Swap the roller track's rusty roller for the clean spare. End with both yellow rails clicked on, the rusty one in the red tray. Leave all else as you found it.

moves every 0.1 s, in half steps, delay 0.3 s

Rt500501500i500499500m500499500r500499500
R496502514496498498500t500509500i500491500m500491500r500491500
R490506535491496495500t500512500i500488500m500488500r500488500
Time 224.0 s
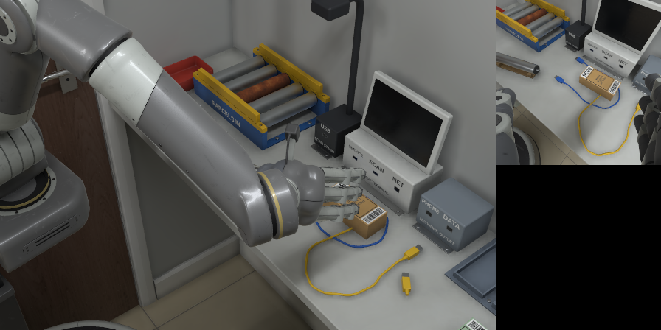C542 R521688446525557578595500469152t500408676i530590678m500590678r470590678e430598436

R483506552485494494500t500511499i500489499m500489499r500489499
R483506558483492494500t500508499i500490499m500490499r500490499
R483508558483492492500t500507500i500489500m500489500r500489500
R483510558483492492500t500506500i500488500m500488500r500488500
R483508558483492492500t500507500i500488500m500488500r500488500
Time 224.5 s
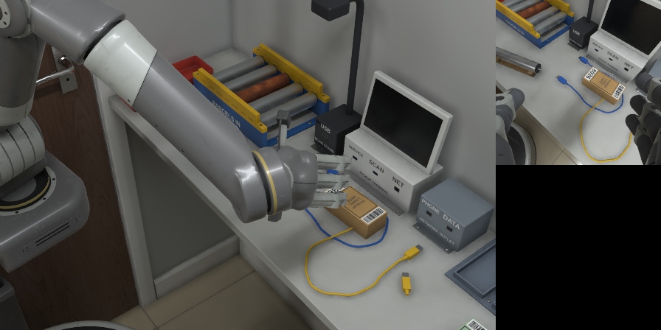C542 R519689455525562574596494473134t500420676i530577678m500577678r470577678e427595441

R483506558483492492500t500507499i500488500m500488500r500488500
R483508558483492494500t500508499i500488500m500488500r500488500
R483508558483492494500t500509499i500488500m500488500r500488500
R483508558483492492500t500510500i500488500m500488500r500488500
R483508558483492492500t500510500i500488500m500488500r500488500
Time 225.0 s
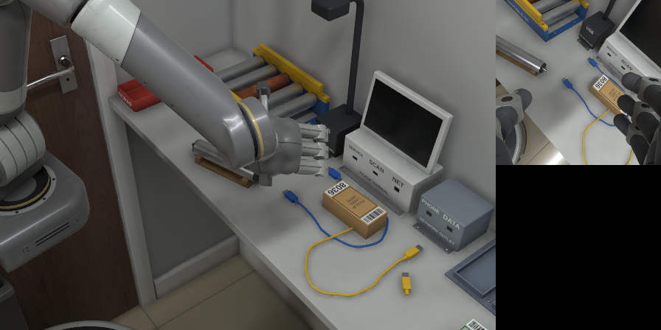C542 R513692472525573564597482483103t500431676i530557678m500557678r470557678e417588454

R483508558485492494500t500511500i500488500m500488500r500488500
R483508558485492494500t500511500i500488500m500488500r500488500
R483508558485492494500t500511500i500495500m500495500r500495500
R481508558485492494500t500512500i500495500m500495500r500495500
R483508558484490496500t500512500i500497500m500497500r500497500
